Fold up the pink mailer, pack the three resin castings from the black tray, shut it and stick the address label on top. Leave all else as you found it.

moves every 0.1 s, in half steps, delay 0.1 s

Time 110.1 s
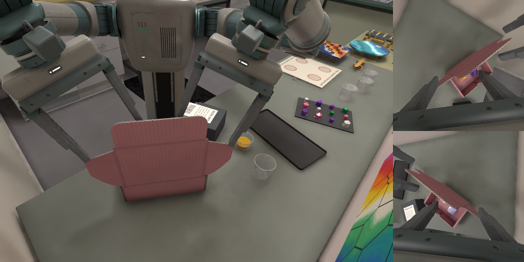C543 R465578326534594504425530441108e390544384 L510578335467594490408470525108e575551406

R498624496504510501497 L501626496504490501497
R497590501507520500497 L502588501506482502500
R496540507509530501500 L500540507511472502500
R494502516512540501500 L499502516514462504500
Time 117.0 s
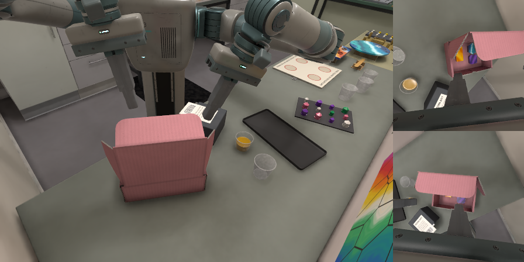C543 R469575349520598491403518484000e381533390 L512589362463592490411461477000e596559420

R488524415516504480540 L475450401502494494540
R500542411515504478540 L458494387500494493540
R505546414513504480540 L450520384500494493540
R504536437510504485540 L460526416499496494540
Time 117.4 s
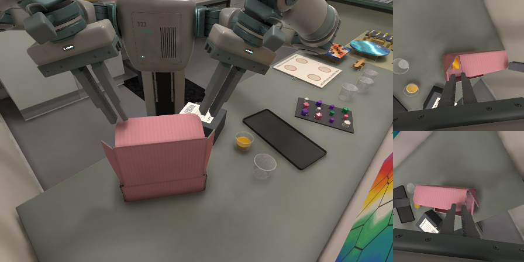C543 R466577336530595500405530488030e382539387 L510578348466593491410464473030e584550412

R502520468506504492540 L476518453499496497540
R501506491501502496534 L491508482498498499540
R502498501 L497500498497498501533
R501498503497500501500e504496501
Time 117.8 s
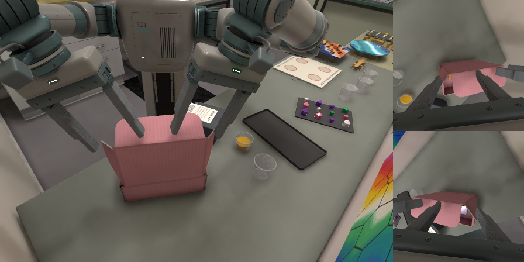C543 R466582328536593504407537491103e386545385 L505581337468594491410467472109e575550406

L499500502
hold
hold
hold
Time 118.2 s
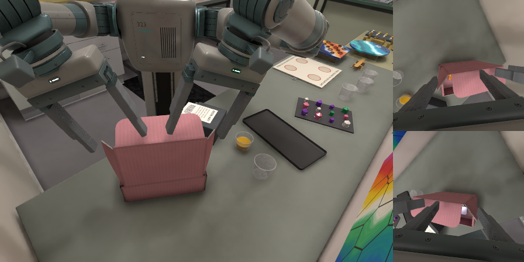C543 R466582328536593504407536491103e385544385 L505582336468594490410466471113e575550406

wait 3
R501498503 L501498503
hold
hold
R502518501 L501518503
R502536501501500498500 L503534502
R504536505501510496500 L498534503499492502500
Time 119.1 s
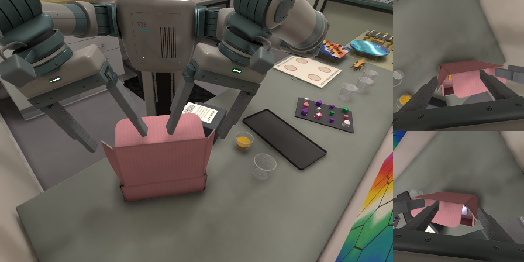C543 R467582328536593503407536491103e386544385 L505582337468594490410466471113e575551406

R505520511500520493500 L491520506497484505500
R506504516499528490500 L487506513497476508500
R507500519499532490494 L484500516496472509494
R514506514500534486500 L480506508495472511500
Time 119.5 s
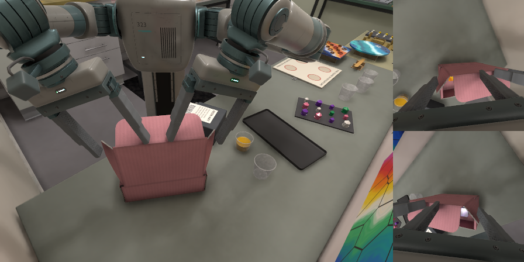C543 R467587329539592501408539498103e381547385 L505586337467593487413464466113e578554407

R522516510499532480494 L474514499493474514493
R515518517498516477500e448530509 L479518510492486516500
R504516534498498477488e442538511 L484518528492502519488
R494514544498484477500 L487518544492514519500e547538527
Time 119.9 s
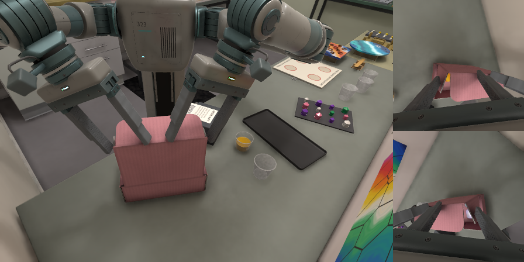C543 R470588331546588493413547513091e374550386 L502588338463591479421458456100e582556409

R488518550499476480500 L491520549493520517500
R490522547501472481500 L490522547493524514500
R490524544501468484500 L493526543495526511500
R491526542500468486500 L491528542498528511500
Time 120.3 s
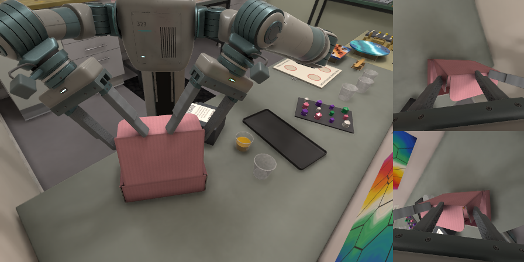C543 R469590338557582497418557504080e364556388 L500590344452585478423447465089e590562414

R491528542501466488500 L492530540498530511500
R490530539501466491500 L493532539500530507500
R490532537502466494500 L494534537499530504500
R490534532501466498500 L495534533500528500500
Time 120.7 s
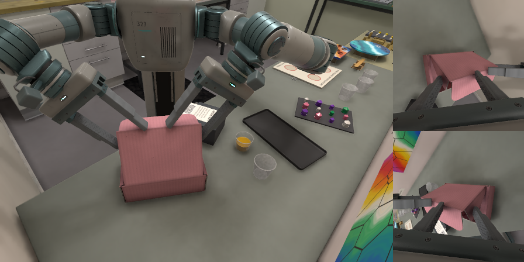C543 R468594344563577508424564490080e360564389 L498593351444581484422442478089e594568416

R492536530500464500506 L495536533500530500505
R492542533501460503500 L495542533501534498500
R494544534499458504500 L494546534502536497500
R495536525499468504500 L495538525501528496500
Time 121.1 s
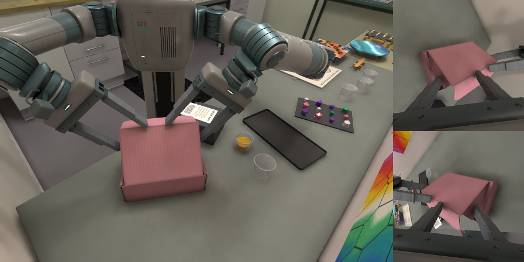C543 R466599349562576520428565476086e361569388 L498598356441581493420441491094e594573417

R499522516498480503497 L496524517
R499508509499492502496
R499502504
hold
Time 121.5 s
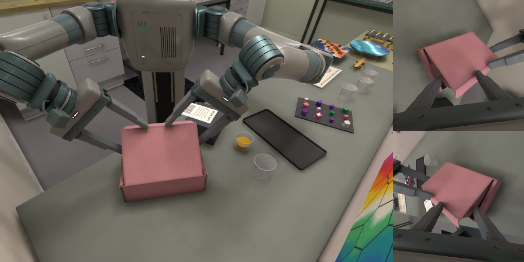C543 R466603352557577528431564466083e364572387 L497603359442582500418442501094e593575416

R501500503500500500503
hold
hold
R497498522498494503500 L499504509501488510500
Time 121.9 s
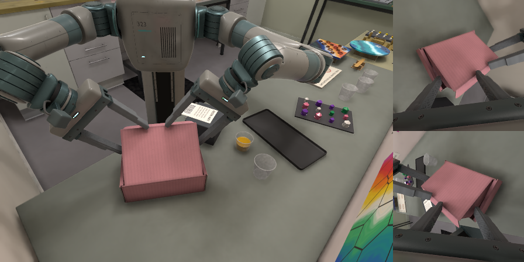C543 R466603352557577528430563466086e364572387 L497603359443582500418443501094e593575416

R493496543496490507500e493488503 L499508516498476521500
R490496561494488508500e487484505 L498512521497466529500
R491500571493486510514e483484508 L498516521496464531514
R493518565494486508500 L499522516498472525500
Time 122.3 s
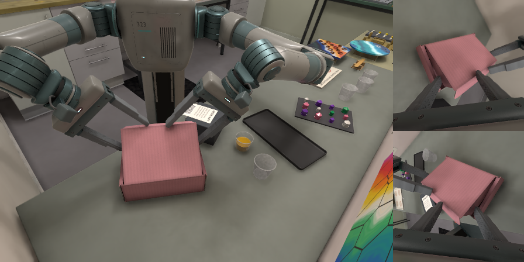C543 R465603356554579529430561463086e363570387 L497604360437577494423436494094e598579420

R496540553495490511500 L499526509500484514503
R499562523491512520500 L499522504
R503570495487538530500 L499518502
R505552475487564534500 L498518503501500498500
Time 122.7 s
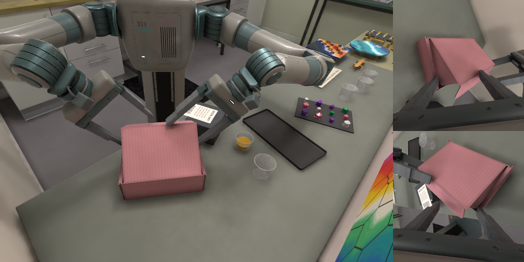C543 R464608365547584528428555457100e361570388 L497606362430570485431428486109e604584427

R508528467488574535487 L498518503501504496500
R501532477489556541500 L497520505503510492500
R499534490490528544484e566444481 L497524508504516486500
R502526501494508534500e560462483 L497526508504520483500
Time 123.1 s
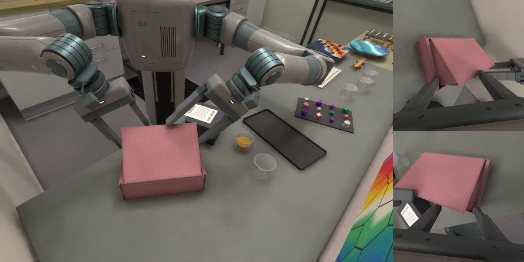C543 R465614361535593508409536481086e363563388 L497607362431571485430430487109e603584426

R503518502496498524496e548478486 L499528509503520481497
R498522506495488528500e555480486 L499530509503520478500
R501526510493480536500 L500532507504520476490
R503522509495482533500 L500530507502520475490
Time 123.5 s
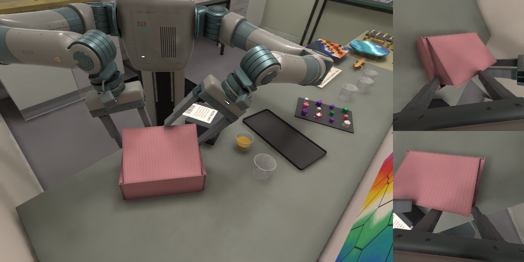C543 R464616361518598503403518482078e372556385 L496608363436577493423436493105e600581422

R504516505 L498526506501518477500
L497522505501514484500
hold
R503508499
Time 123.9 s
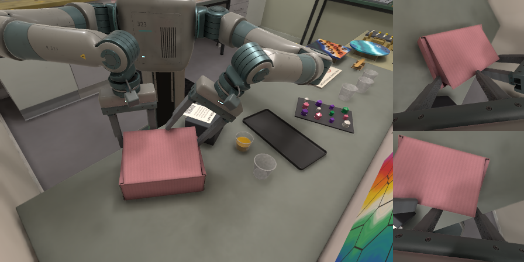C543 R464618362502600500404502473078e381552384 L497610364445584499416445500094e595578417

hold
hold
R491476510 L499516502500512486500e479482481
R475444519504502493497 L499518504499520473500
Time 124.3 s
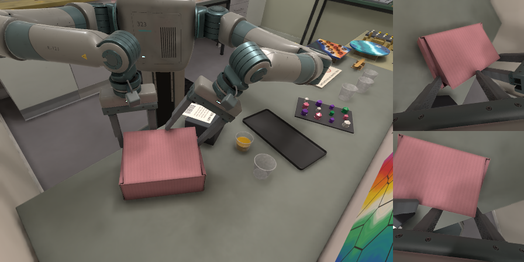C543 R464618362501600500404501473078e381552384 L497611364447585500415447501094e594578417

R448420520513502485500 L499526504497524457500
R427412519522504474491 L498532506494522448497
R432418529529506464500 L497532505491518441500
R453426548534506460500e402522531 L495534504491514438496
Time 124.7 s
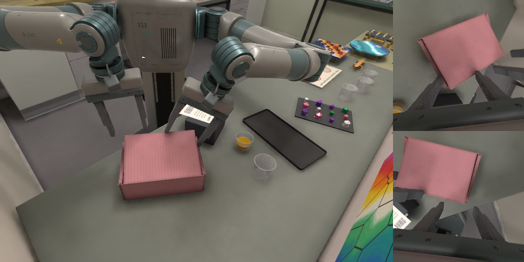C543 R457607365509599507404511474072e373550387 L497613365466594504407465510090e588572411

R497442568535506459500e433526520 L496536502491510438500
R536458582536504461500 L497538501491508446500
R564472591536504461500 L498528499494506462500
R574476594536504461500 L502514497496502481500
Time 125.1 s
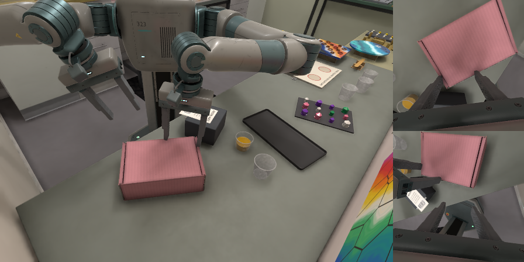C543 R456599375531592524408535481070e360553391 L496618366498600500401498516086e575563403

R579478594537506460500 L516480487499492502500
R579478594537506460500 L536450471498482513500
R579478594537506460500 L563440449498474518497
R579476597535506459500e491570499 L585446434498470521500
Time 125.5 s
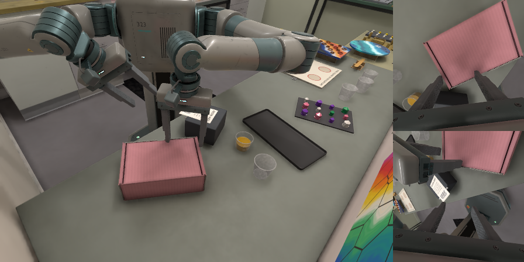C543 R468596389549578539417556493070e357562390 L499615363499600500401499511086e573561403

R579478597535506459500 L602466424500470522500
R581486591535506459500 L609480417500468522500
R576514573537504460500 L610486415499468523500
R570544550536504461500 L605488419498470521460
